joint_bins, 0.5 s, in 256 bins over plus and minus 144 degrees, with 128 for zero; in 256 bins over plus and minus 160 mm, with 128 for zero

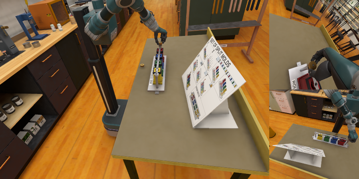R joints 128 18 -132 121 65 -26 73, 446 73 989, 0 0 -100, 68 73 0, 24, tips 17 28 124, 24 67 125, 5 67 125, -10 43 56, -22 41 51. Torso joints 690. Base. Camera 592 -1074 1481, -27 73 -62, 96 23 -14

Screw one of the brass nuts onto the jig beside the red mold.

126 123 135 129 127 104 157 25 127 128 128 128 128 128 128 128 128 128 128 128 128 128 128 127 128 128 128
